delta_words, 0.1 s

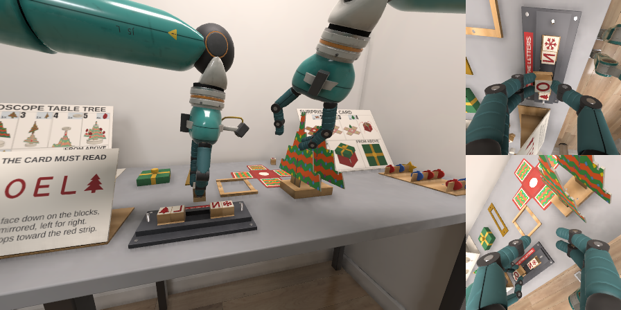R 129 27 335, -15 83 54, 82 41 -41, 40, tips 0 -29 145, 12 28 146, -12 28 146. L -66 121 290, -14 99 5, 23 8 -97, 22, tips 0 19 145, 12 -19 147, -12 -20 146. Base. Camera 205, 0 21 98, 100 0 0

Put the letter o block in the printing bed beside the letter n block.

R right 0t500500500i500500500m500500500 L right 5 down 4 near 4 tipnear 2 cw 1 close 15t500492497i500508498m500506498 B500500500
